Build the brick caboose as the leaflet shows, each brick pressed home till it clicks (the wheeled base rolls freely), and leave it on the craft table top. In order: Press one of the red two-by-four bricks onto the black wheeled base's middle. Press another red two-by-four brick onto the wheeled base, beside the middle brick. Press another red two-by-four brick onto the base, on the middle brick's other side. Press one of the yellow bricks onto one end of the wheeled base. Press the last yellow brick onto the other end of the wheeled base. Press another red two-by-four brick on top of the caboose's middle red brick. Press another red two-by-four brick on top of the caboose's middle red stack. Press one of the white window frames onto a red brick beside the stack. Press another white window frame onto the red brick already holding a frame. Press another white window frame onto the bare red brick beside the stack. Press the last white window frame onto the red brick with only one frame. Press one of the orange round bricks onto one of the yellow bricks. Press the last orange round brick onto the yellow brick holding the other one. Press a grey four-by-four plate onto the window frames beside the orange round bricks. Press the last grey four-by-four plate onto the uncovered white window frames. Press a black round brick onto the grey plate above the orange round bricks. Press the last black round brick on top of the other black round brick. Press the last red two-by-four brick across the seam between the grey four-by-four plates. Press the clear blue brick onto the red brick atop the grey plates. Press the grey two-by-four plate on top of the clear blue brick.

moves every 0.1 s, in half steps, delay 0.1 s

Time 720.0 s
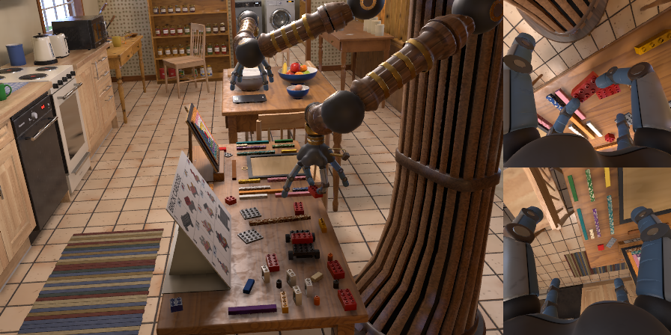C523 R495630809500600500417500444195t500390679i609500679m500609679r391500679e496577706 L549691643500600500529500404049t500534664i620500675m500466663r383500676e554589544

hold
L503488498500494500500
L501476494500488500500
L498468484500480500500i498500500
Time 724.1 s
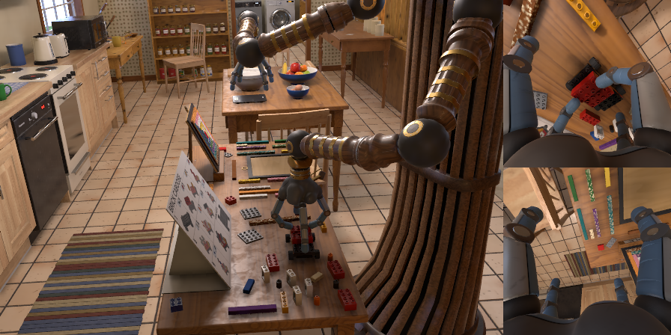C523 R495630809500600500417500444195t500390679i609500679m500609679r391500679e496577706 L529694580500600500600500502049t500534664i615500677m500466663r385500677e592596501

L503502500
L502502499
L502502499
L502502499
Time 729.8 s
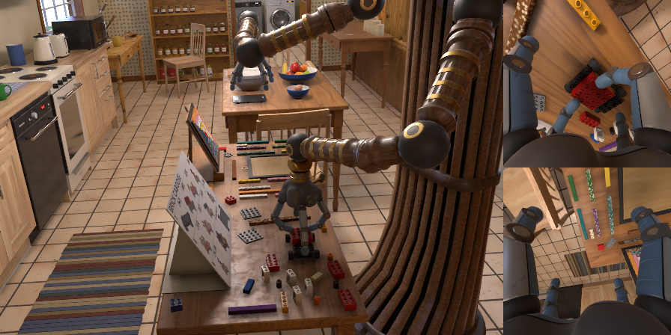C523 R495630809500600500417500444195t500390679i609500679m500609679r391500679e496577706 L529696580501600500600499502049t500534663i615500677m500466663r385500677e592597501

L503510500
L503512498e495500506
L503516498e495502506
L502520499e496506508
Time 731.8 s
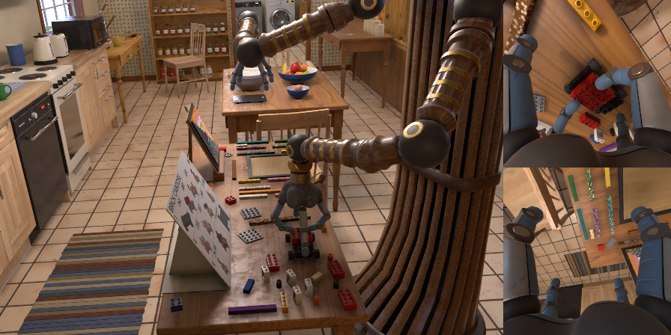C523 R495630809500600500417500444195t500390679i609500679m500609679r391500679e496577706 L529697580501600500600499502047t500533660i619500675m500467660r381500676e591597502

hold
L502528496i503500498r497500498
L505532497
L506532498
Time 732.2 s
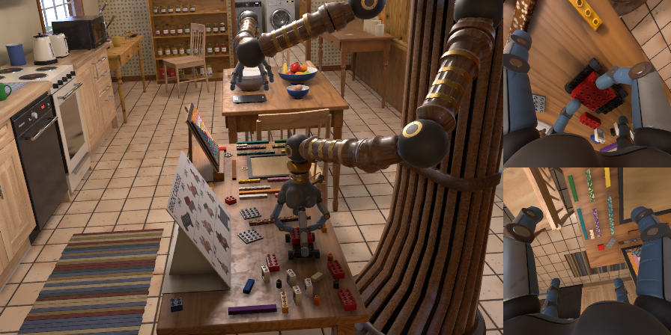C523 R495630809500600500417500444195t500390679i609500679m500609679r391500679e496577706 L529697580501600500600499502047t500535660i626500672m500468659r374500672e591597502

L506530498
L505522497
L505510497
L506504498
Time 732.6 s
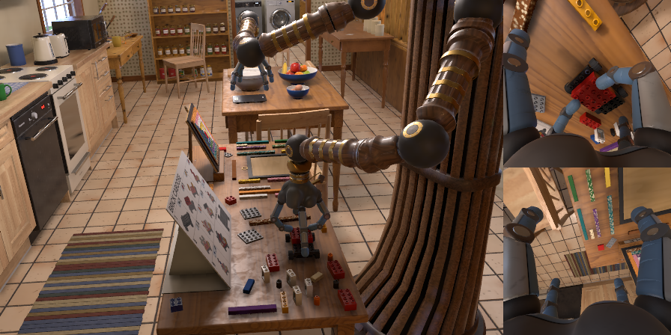C523 R495630809500600500417500444195t500390679i609500679m500609679r391500679e496577706 L529697580501600500600499502047t500534660i627500671m500468660r374500671e591597502

L504498499
L504498499
hold
hold
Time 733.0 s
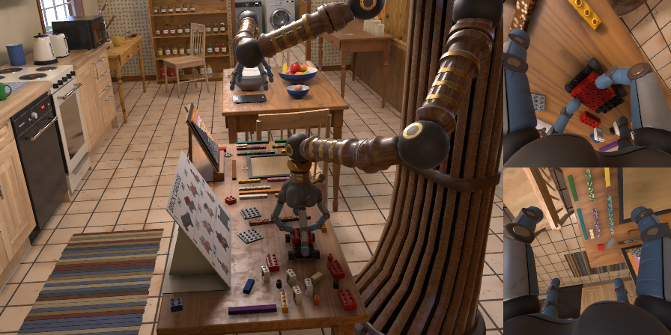C523 R495630809500600500417500444195t500390679i609500679m500609679r391500679e496577706 L529696580501600500600499502046t500534662i627500671m500468662r374500671e592597501

hold
hold
hold
hold
L504496499e491494501
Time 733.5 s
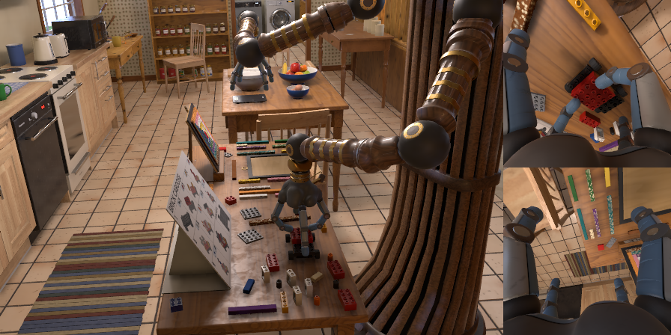C523 R495630809500600500417500444195t500390679i609500679m500609679r391500679e496577706 L529696580500600500600500502046t500533662i627500671m500468662r374500671e592597501

L504492499t500498499
L502492499t500499499m500501499
Lt500500501m500499500
Lt500501501m500498501
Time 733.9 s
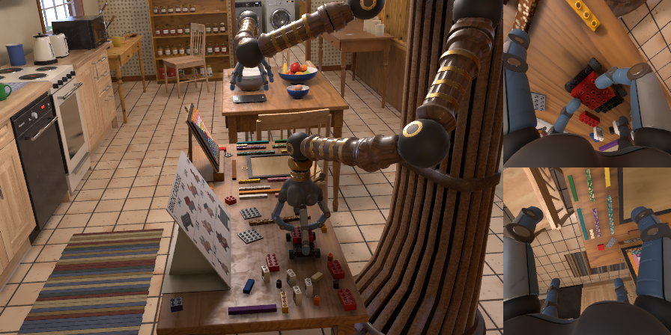C523 R495630809500600500417500444195t500390679i609500679m500609679r391500679e496577706 L529695580501600500600499502046t500533662i627500671m500468662r374500671e591596501

Lt500503504m500497503
Lt500506506m500496504
Lt500509509m500494507
Lt500508507m500492508
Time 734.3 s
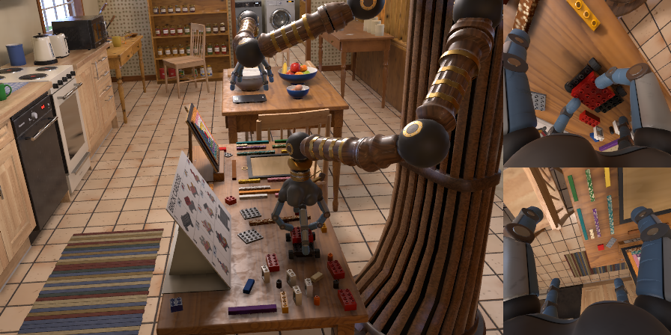C523 R495630809500600500417500444195t500390679i609500679m500609679r391500679e496577706 L529695580501600500600499502046t500533664i627500671m500468663r374500671e591596501

Lt500509505m500490508
Lt500509502m500489507
Lt500508500m500487506
Lt500507499m500485506
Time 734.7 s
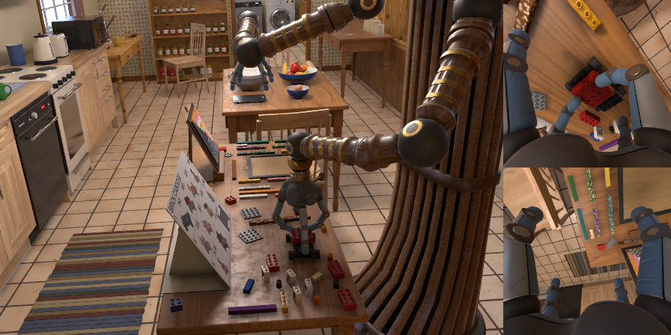C523 R495630809500600500417500444195t500390679i609500679m500609679r391500679e496577706 L529694580501600500600499502050t500538668i627500671m500468667r374500671e591596501

L500504497t500499500m500486506
Lt500498503m500485506
Lt500497503m500485506
Lm500484506
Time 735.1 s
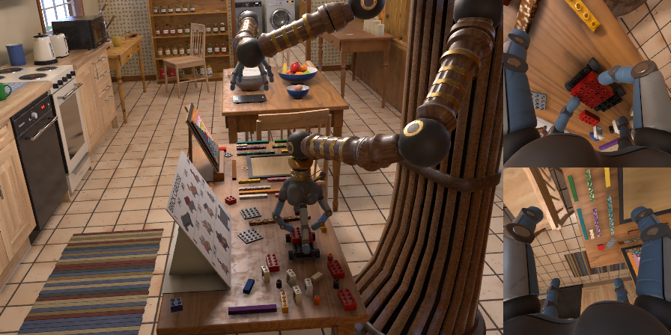C523 R495630809500600500417500444195t500390679i609500679m500609679r391500679e496577706 L530694580500600500600500502054t500540669i627500671m500466668r374500671e591596501

Lt500499500m500484506
L500500497m500484506
L500494497
L500482497m500486506
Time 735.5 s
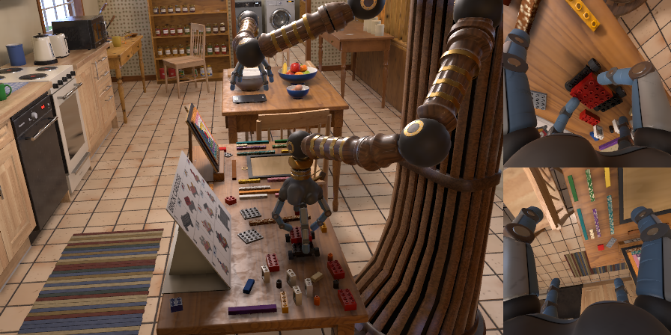C523 R495630809500600500417500444195t500390679i609500679m500609679r391500679e496577706 L529693580500600500600500502058t500538670i627500671m500461669r374500671e591595500

L500470500500496497500t500498497i519500486m500495502r480500486
L503458508502486499500t500497497m500508499
L504456517500474500500t500496497i513500491m500515496r487500491
L506468530500466500500t500499498i506500495m500511493r495500495e491514519
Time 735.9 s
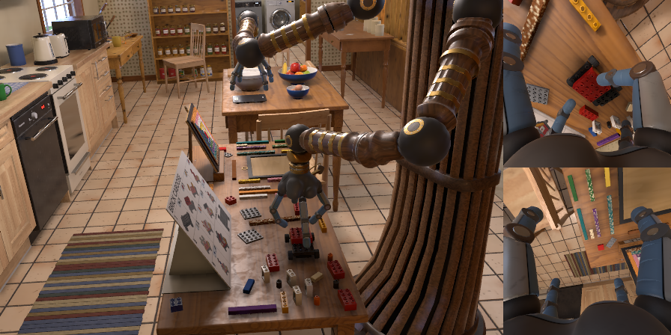C523 R495630809500600500417500444195t500390679i609500679m500609679r391500679e496577706 L529686581501600501600499509061t500536667i642500660m500456672r357500660e592595500

L504480541500464500500t500500501i502500499m500505498r499500499
L505488545498464501500t500499501i496500503m500504499r501500501
L506494547500464500500t500502502i501500499m500500498r499500499
L505496548500464500500t500500498m500498500
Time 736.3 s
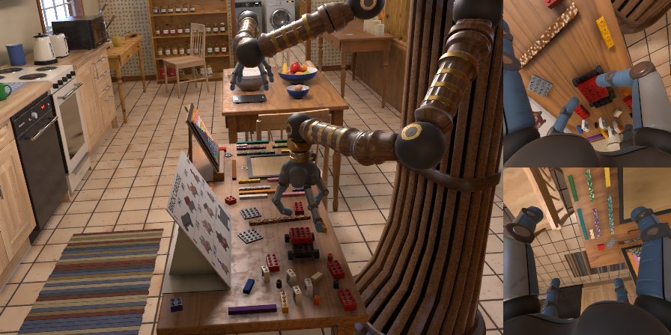C523 R495630809500600500417500444195t500390679i609500679m500609679r391500679e496577706 L530682589501600501594499533052t500535667i645500659m500464669r355500658e590599505

L506498547498464501500t500500499i501500499m500501498r501500500e489530540
L506498547498464501500t500500498i502500499m500500497r497500498e489528540
L506500547501466502500t500499500i501500500m500502499e493530542
L506500547501466502500t500497498i496500504m500504498r498500499
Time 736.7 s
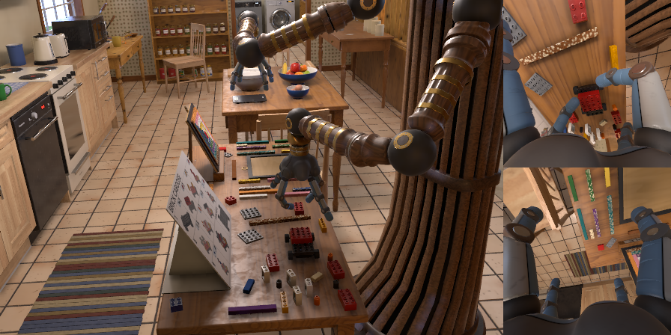C523 R495630809500600500417500444195t500390679i609500679m500609679r391500679e496577706 L531682601501600500579499561051t500535666i645500658m500465666r357500661e589608515

L506500547500464500500t500500499i499500500m500500499r498500498
L506498547500464500500i501500499m500499499r499500499
L505498548500464503500
L505500548500466503500r496500497e495524548
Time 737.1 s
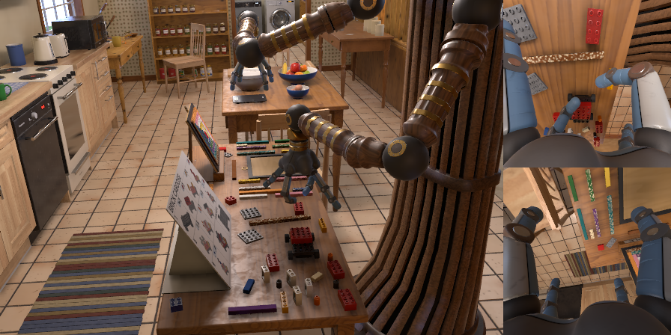C523 R495630809500600500417500444195t500390679i609500679m500609679r391500679e496577706 L531682611501600501559499580050t500535665i642500661m500466665r357500660e589616526

L506500547500466500500e493522546
L506498547500464500500r497500497e497524548
L506500547500464503500r499500499e498524550
L506504547500466503500e500522549
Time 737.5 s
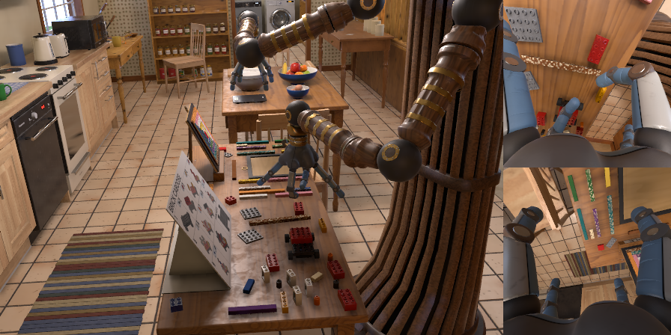C523 R495630809500600500417500444195t500390679i609500679m500609679r391500679e496577706 L532682622501600500535499594051t500535665i644500659m500465665r354500657e589621536

L508508546501466502500e500522549
L504512541501466502500
L504518534500470503500
L504524527501480502500
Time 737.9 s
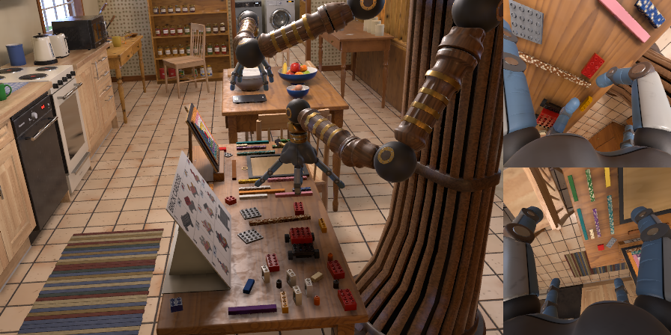C523 R495630809500600500417500444195t500390679i609500679m500609679r391500679e496577706 L532685632500600500509500600051t500535665i644500659m500465665r354500657e590626546

L504528519501488502500
L504526509501494502500
L504518502
L503508500
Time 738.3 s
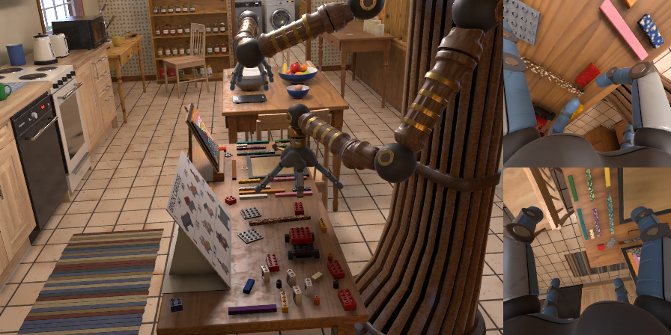C523 R495630809500600500417500444195t500390679i609500679m500609679r391500679e496577706 L533690635500600500500500600051t500535665i644500659m500465665r354500657e592628549

L503502500500500500500e490494500
hold
L502498499
hold
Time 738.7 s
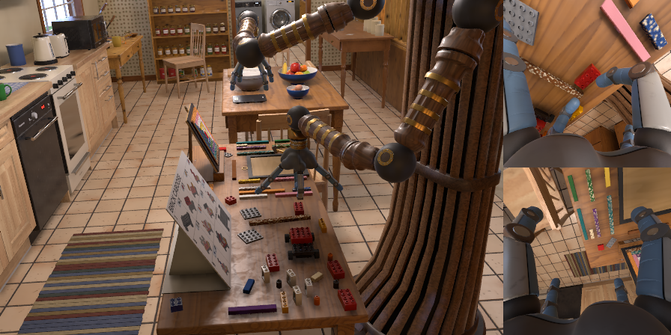C523 R495630809500600500417500444195t500390679i609500679m500609679r391500679e496577706 L533691636500600500500500600051t500535665i644500659m500465665r354500657e591628549

L503506498
L503516498
L503526498
L503532498
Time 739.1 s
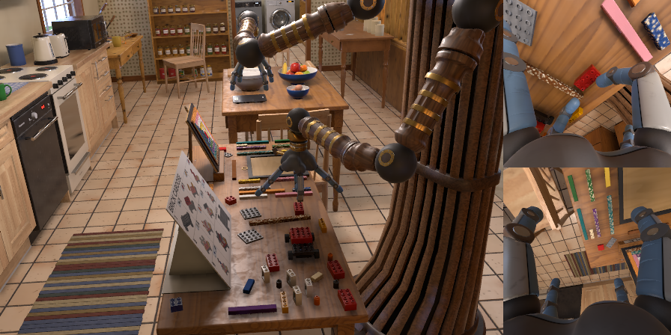C523 R495630809500600500417500444195t500390679i609500679m500609679r391500679e496577706 L533695635500600500500500600051t500535665i644500659m500465665r354500657e592628549

L502532499
L502526499
L502516499e496498501
L503510498
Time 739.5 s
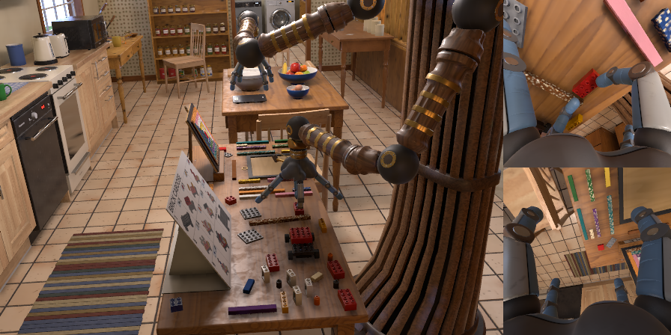C523 R495630809500600500417500444195t500390679i609500679m500609679r391500679e496577706 L533701636500600500500500600051t500535665i644500659m500465665r354500657e593629550

hold
hold
hold
L502500499
L502502499
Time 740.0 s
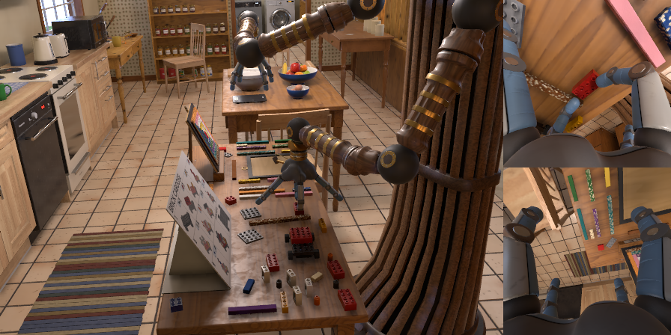C523 R495630809500600500417500444195t500390679i609500679m500609679r391500679e496577706 L533701635500600500500500600051t500535665i644500659m500465665r354500657e594629550

L503504500
L503504500
L502506499
L502506499
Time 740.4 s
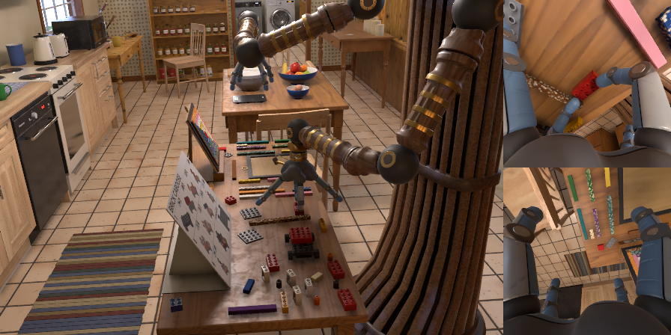C523 R495630809500600500417500444195t500390679i609500679m500609679r391500679e496577706 L533702635500600500500500600051t500535665i644500659m500465665r354500657e594630550

L504506499
L504504499
hold
L503504498t500498499m500503499
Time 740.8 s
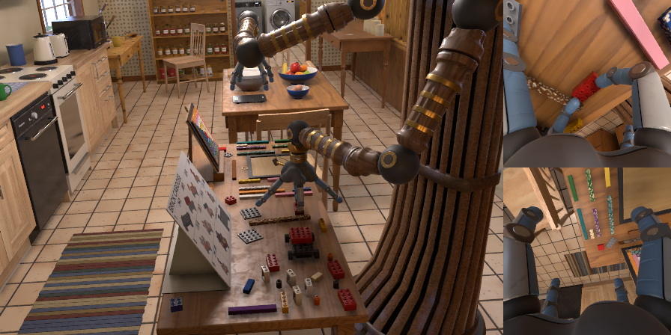C523 R495630809500600500417500444195t500390679i609500679m500609679r391500679e496577706 L533703635500600500500500600049t500534664i644500659m500466664r354500657e594630550

Lt500496499m500505499
Lt500498500m500505499
Lt500499500i501500499m500501499r501500501
Lt500497499i499500501m500504497r504500504
Lt500495498i494500505m500507496r507500506
Li491500507r507500506
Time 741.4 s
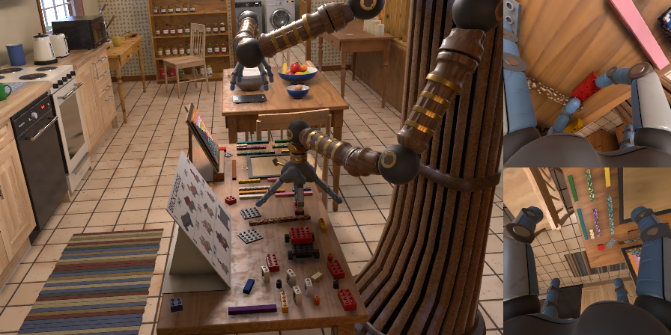C523 R495630809500600500417500444195t500390679i609500679m500609679r391500679e496577706 L533704635500600501500499600049t500534664i643500661m500466663r357500660e594630550

L503498498t500495498i491500507r508500506
L503494498i492500506r508500506
L502484499i492500505r508500506
L502476499i492500505r508500505
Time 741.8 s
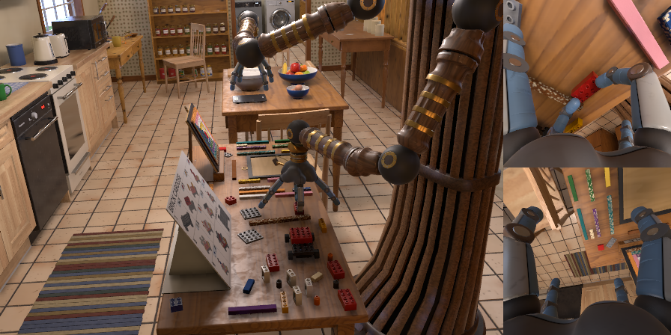C523 R495630809500600500417500444195t500390679i609500679m500609679r391500679e496577706 L533702635500600500500500600048t500534664i632500669m500466664r366500667e594630550

L503468500i493500504r508500505e486490498
L504464499i492500504r507500505e483488497
L502462499t500495497i493500504r508500505
L502466499i494500503r505500503
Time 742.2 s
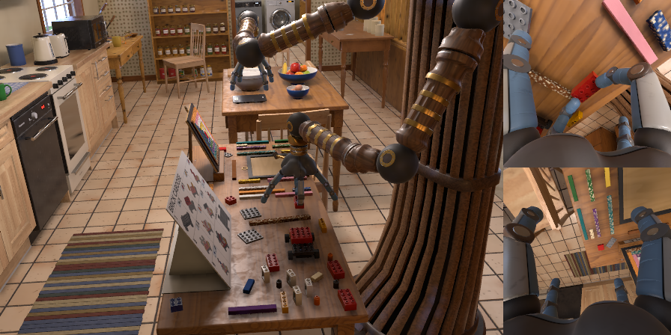C523 R495630809500600500417500444195t500390679i609500679m500609679r391500679e496577706 L533695635500600500500500600048t500534664i622500674m500466664r374500673e592628549

L502474499i494500503r499500499
L502482499i496500502r499500499
hold
L504496499i498500501r503500501
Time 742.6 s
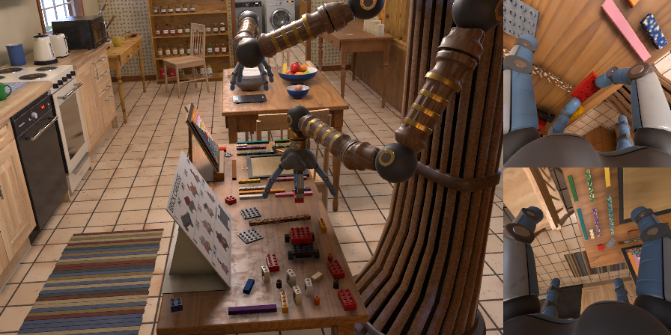C523 R495630809500600500417500444195t500390679i609500679m500609679r391500679e496577706 L533691635500600500500500600048t500534664i617500677m500466664r377500674e592628549

hold
Lr503500502
L502498499i499500500r504500502
L502490499500506500500
L502480496500512500500r501500500
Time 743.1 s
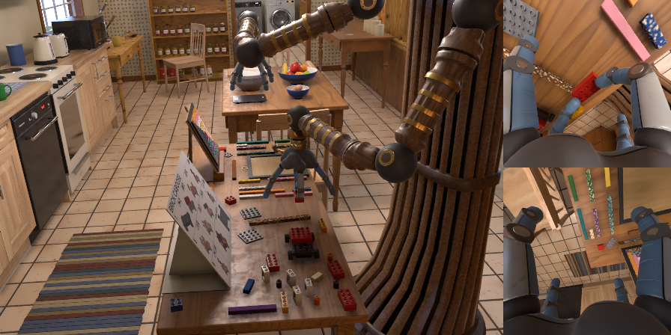C523 R495630809500600500417500444195t500390679i609500679m500609679r391500679e496577706 L533690635500600500501500600048t500534664i616500677m500466664r381500676e591628549

L502470486500518500500r501500500e480482482
L502464474500524500500e478478472
L500466461500530500500r503500501e482476461
L499472450500534500500
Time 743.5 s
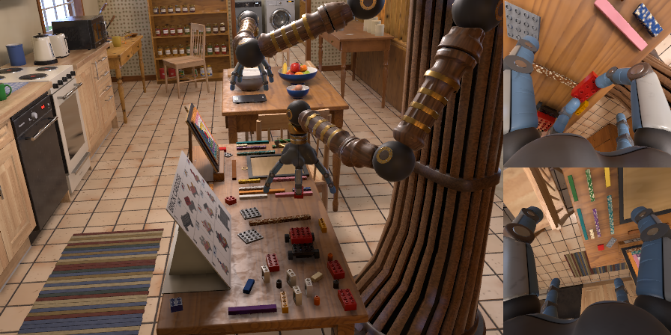C523 R495630809500600500417500444195t500390679i609500679m500609679r391500679e496577706 L533684632499600500517500599048t500534664i615500677m500466664r383500676e588624542

L500480441499536498500
L500486437499536498500
L497492436500536497500e497470443
L500496437500536497500e497466443
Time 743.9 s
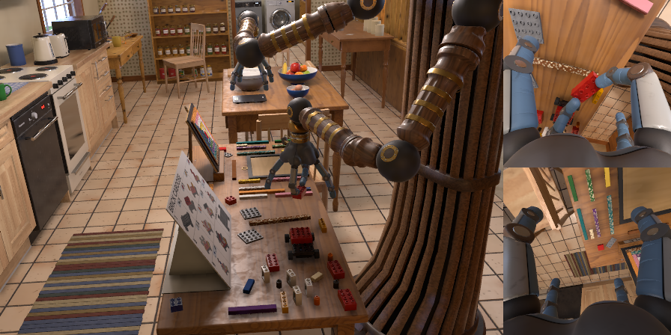C523 R495630809500600500417500444195t500390679i609500679m500609679r391500679e496577706 L532680619499600500543500590048t500534664i616500677m500466664r385500677e589618530

L500496437499536498500e501466446
L498496435499534498500e502466447
L498496435500534500500e503466449
L500496437500536500500e506464449
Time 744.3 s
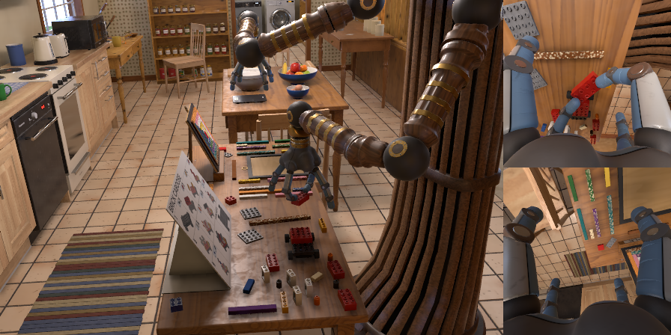C523 R495630809500600500417500444195t500390679i609500679m500609679r391500679e496577706 L531680605500600500566500575048t500534664i616500677m500466664r385500677e590611517

L500496437499536498500e505462452
L498496438499536498500e505462455
L498498438500536500500e507462454
L500496437502534499500e508462455
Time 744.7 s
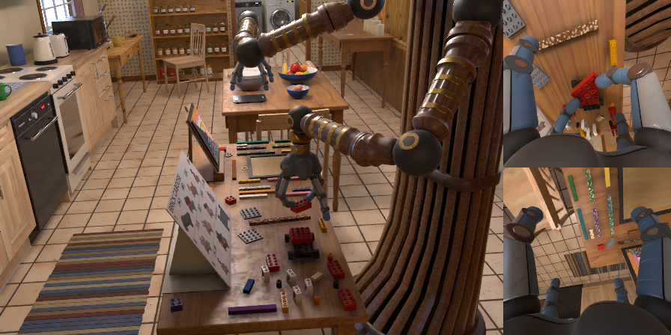C523 R495630809500600500417500444195t500390679i609500679m500609679r391500679e496577706 L531679593500600500583500556048t500534664i616500677m500466664r385500677e592605509

L500496437500534497500e509460457
L500498437499536498500e508460460
L500502437500536500500e511462463
L498504438500534500500e512464465
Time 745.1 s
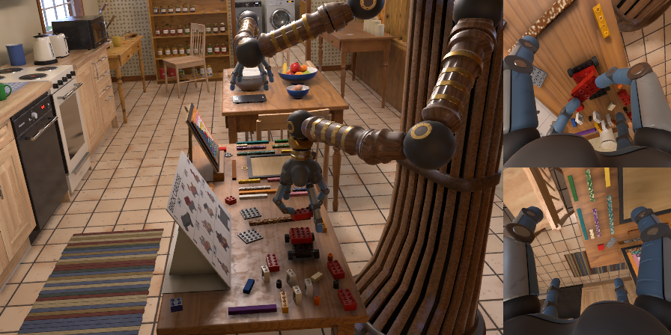C523 R495630809500600500417500444195t500390679i609500679m500609679r391500679e496577706 L530679578501600500596500528048t500534664i616500677m500466664r385500677e596594496

L499512442500532500500e509468471
L500520451500528500500
L501528463500520500500
L502532474500510500500t500494496m500506497
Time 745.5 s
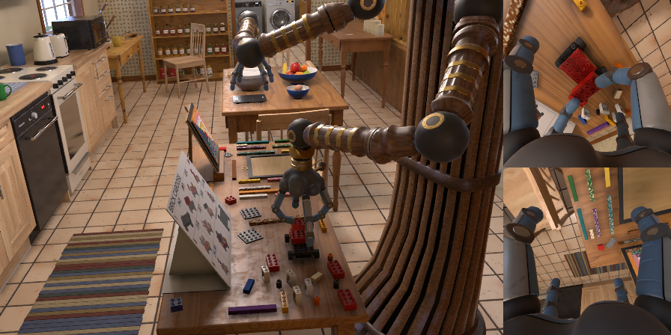C523 R495630809500600500417500444195t500390679i609500679m500609679r391500679e496577706 L529683566500600500600500505048t500534664i615500677m500466664r385500677e598589491

L502528486
L503518493
L503508498
hold
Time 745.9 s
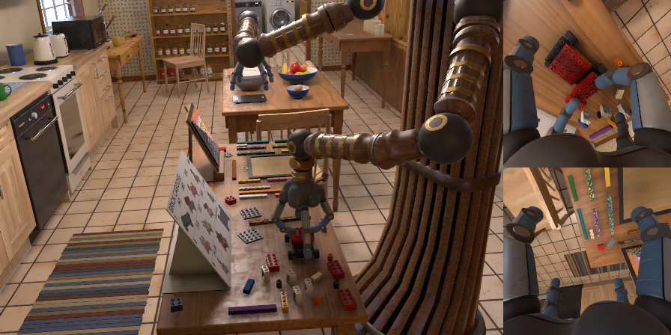C523 R495630809500600500417500444195t500390679i609500679m500609679r391500679e496577706 L529688563501600500600499502048t500533664i616500677m500465664r385500677e599590492

hold
hold
L503502500498500501500
L503506500500498503500
L503512500500498503500
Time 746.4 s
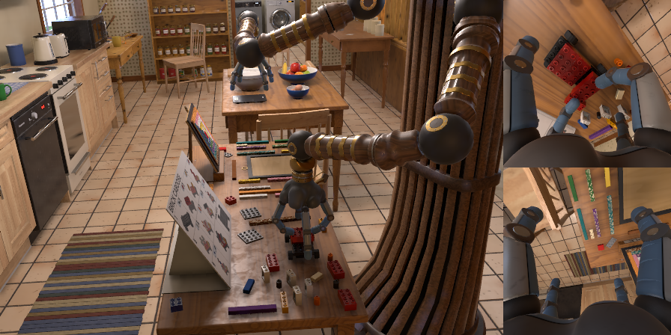C523 R495630809500600500417500444195t500390679i609500679m500609679r391500679e496577706 L529689564500600499600500502048t500533663i616500677m500465664r385500677e600591492

L504516499
L503516500
L503512500
L503508500
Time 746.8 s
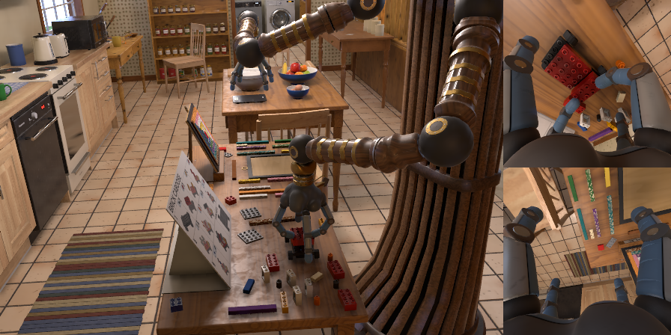C523 R495630809500600500417500444195t500390679i609500679m500609679r391500679e496577706 L529692564499600499600501503048t500533663i616500677m500465664r385500677e600593493

hold
L501502502
L502502503
L502502503
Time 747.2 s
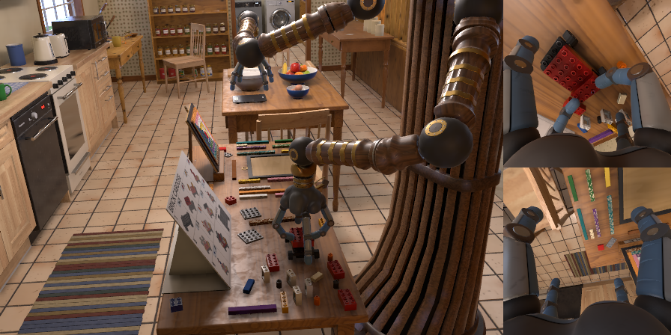C523 R495630809500600500417500444195t500390679i609500679m500609679r391500679e496577706 L529693564499600499600501503048t500533663i616500677m500465664r385500677e600593493

L503502500
L502502499
L502502499
L502502499
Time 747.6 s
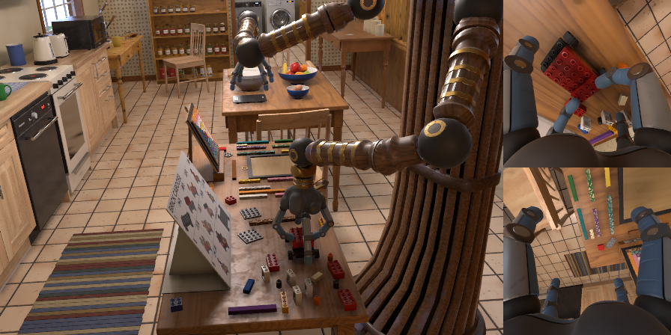C523 R495630809500600500417500444195t500390679i609500679m500609679r391500679e496577706 L529694564499600499600501503048t500533663i616500677m500465664r385500677e600594494

L504502499
hold
hold
L502500499
